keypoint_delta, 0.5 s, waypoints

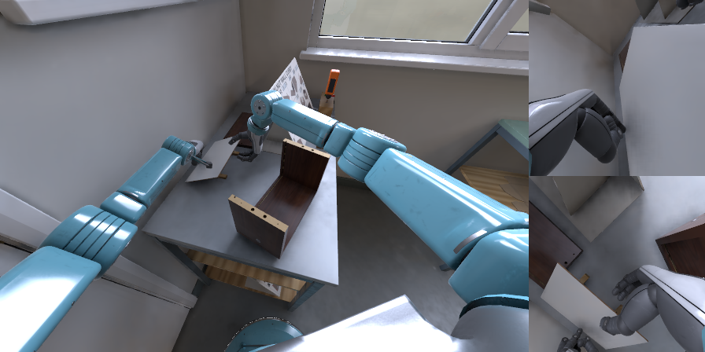R -100 411 507, -84 50 23, 48 87 -13, 44, tips 15 17 124, 21 77 125, 5 76 125. L -270 494 529, -21 96 19, -3 19 -98, 0, tips 21 -44 80, 17 -48 124, 6 -44 74. Base. Head -16 48. Camera 1293, 0 74 67, 100 0 0

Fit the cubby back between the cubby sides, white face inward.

R500512502496488500496498500t500500500i500500500m500500500 L500502500500499500500500500t500500500i500499500m500500500 B500500500 E499500
